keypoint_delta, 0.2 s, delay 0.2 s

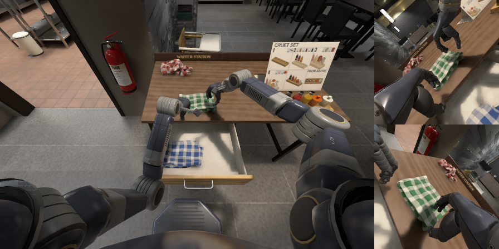R 147 549 564, 0 100 0, -50 0 87, 46, tips 15 17 124, 24 77 125, 6 77 125, -10 40 66, -21 39 60. L -11 547 459, 4 99 12, -29 13 -95, 47, tips 15 -16 124, 24 -78 125, 6 -77 125, -9 -40 66, -21 -39 60. Base. Head 0 54. Camera 1452, 0 81 58, 100 0 0

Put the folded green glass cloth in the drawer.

R499504506502500497497500504t500500500i500500500m500500500r500500500l501500500 L508502569494497483494507483t500500500i500500500m500500500r500500500l500500500 B500500500
